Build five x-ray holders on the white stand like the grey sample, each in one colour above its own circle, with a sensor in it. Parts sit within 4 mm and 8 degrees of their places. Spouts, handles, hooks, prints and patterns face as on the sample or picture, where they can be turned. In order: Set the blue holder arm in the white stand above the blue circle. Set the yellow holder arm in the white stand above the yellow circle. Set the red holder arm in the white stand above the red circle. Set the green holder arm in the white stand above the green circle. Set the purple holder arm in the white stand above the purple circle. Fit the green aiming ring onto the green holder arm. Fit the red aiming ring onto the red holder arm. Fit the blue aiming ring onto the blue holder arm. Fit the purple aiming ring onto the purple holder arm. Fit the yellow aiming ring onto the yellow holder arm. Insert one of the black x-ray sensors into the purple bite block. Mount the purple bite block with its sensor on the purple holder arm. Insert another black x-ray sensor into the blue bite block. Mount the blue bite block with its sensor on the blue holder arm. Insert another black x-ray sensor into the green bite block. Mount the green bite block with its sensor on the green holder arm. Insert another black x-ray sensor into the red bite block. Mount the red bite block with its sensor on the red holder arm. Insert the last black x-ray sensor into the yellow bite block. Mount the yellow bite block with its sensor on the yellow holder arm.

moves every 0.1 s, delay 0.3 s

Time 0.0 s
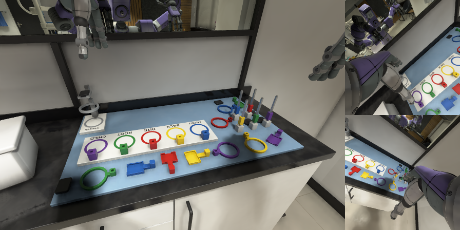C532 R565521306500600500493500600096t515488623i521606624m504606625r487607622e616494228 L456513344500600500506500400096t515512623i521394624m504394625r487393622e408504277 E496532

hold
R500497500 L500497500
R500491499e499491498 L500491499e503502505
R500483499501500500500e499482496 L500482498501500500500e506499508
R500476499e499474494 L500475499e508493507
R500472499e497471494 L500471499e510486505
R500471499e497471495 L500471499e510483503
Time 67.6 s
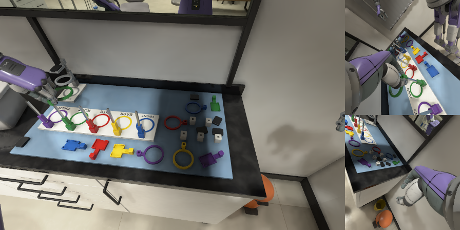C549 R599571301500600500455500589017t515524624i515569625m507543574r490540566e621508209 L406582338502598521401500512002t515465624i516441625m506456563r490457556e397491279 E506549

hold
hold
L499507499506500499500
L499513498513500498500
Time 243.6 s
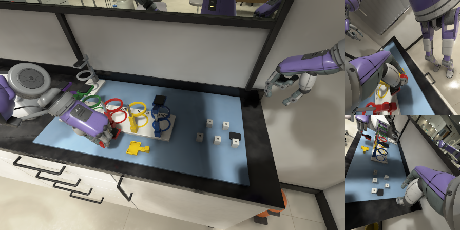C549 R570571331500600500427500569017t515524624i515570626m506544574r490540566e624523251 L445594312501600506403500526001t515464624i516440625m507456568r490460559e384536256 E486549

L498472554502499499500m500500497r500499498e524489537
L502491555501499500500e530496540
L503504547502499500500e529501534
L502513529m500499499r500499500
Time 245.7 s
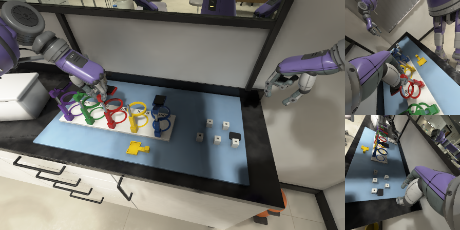C549 R570571331500600500427500569017t515524624i515570626m506544574r490540566e624523251 L443580341502599511403500522002t515464624i516440625m507455562r490457556e398533275 E486549

hold
hold
Lt502482494i503518493
L500504500t503475489i505525488
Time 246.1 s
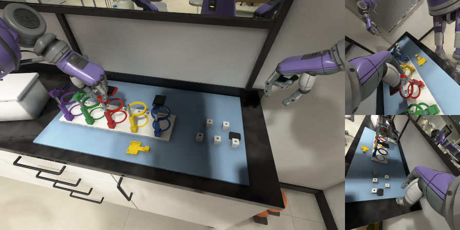C549 R570571331500600500427500569017t515524624i515570626m506544574r490540566e624523251 L443581341502599511403500522002t515464624i516440625m507455562r490457556e398533275 E486549

L499510500500501501500t503474489i505526488
L499516500500502501500t503473488i505526488
L499518500499502500500t504473488
L499517500
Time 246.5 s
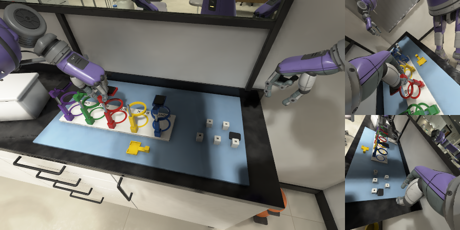C549 R570571331500600500427500569017t515524624i515570626m506544574r490540566e624523251 L443582341502599512403499523001t515464624i516440625m507455562r490457556e398533275 E486549

L499513500
hold
hold
hold
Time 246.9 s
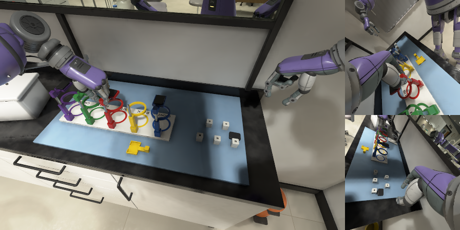C549 R570571332500600500427500569017t515524624i515570626m506544574r490540566e623523252 L443584341503599512403500524001t515463623i516440625m507455562r490457556e399535276 E486549

L499511500499495501500
L499511500499490501500
L499511500500488501500e492500492
L499510501500489501500
L499510501499493500500
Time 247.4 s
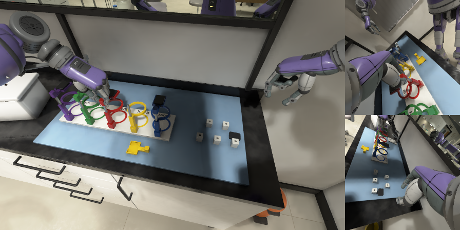C549 R570571331500600500427500569017t515524624i515570626m506544574r490540566e623523252 L443584341502599511402500518001t514464623i516440625m507455562r490457556e397535275 E486549

L499510501499497500500
hold
hold
L499509501499495501500
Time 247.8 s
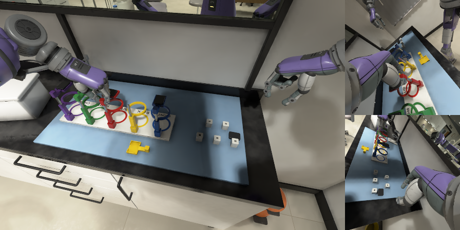C549 R570571332500600500427500569017t515524624i515570626m506544574r490540566e624523252 L443585342501599512400500508001t513464623i516441625m507455562r490457556e395535273 E486549

L499508501499491501500
L499508501500492500500
L499508501500496500500
hold
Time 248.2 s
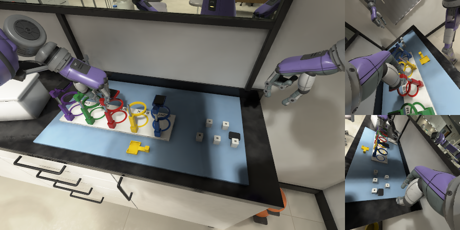C549 R570571332500600500427500569017t515524624i515570626m506544574r490540566e624523252 L443584341500599512400499502001t512464623i516441625m507455562r490457556e394534272 E486549

hold
L498506502t505479492i503520492
L498503502t502493498i501507498
L499502502t500501500i500499500
Lt500501500i500499500
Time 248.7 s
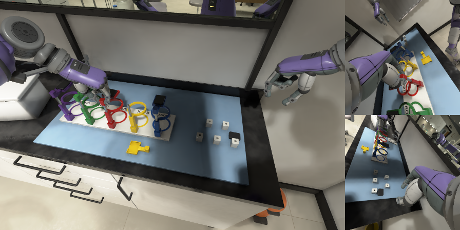C549 R570571332500600500427500569017t515524624i515570626m506544574r490540566e624523252 L443584341500599512400500499001t512464623i516441625m507455562r490457556e394534271 E486549

L499502501t500501500i500498500
L499500500t500502500i500498500
L500494499t501507500i500495500m500501502r500501501
L501487499500501500500t501506500i499496500m500501504r500502504
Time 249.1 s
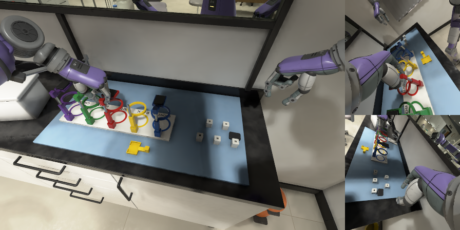C549 R570571331500600500427500569017t515524624i515570626m506544574r490540566e624523251 L443584341499599512400500499004t512466624i516438625m507455562r490457556e394534271 E486549

L502479503503505501500t502509500i499491500m500501507r500501505
L504476508508509501500t502512501i499487501m500501507r500501505
L506487514512514500500t502516501i500483501m499500506r500501505
L506502519515517500500t501513500i500488500m499500504r500501505e509503511
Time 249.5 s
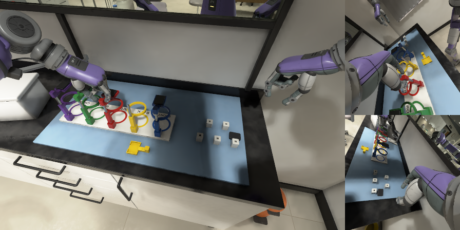C549 R570571332500600500427500569017t515524624i515570626m506544574r490540566e624523251 L443579342499599513400499501014t513473624i516432625m507456567r490459559e394532271 E486549

L505512518512515500500i500495500m500500503
L503513514507509500500m500500502
L502509507503504500500
L501505502501501500500
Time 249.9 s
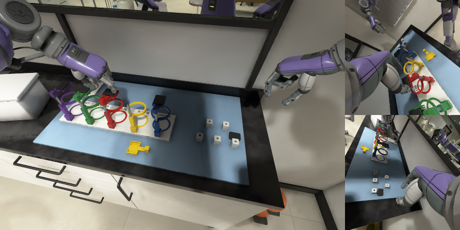C549 R570571331500600500427500569017t515524624i515570626m506544574r490540566e624523251 L446577349504595530402497522037t515488624i515416626m506457573r490460565e397532274 E486549

hold
hold
L499507502500500499500
L499513504500500498500t501496501i500501500
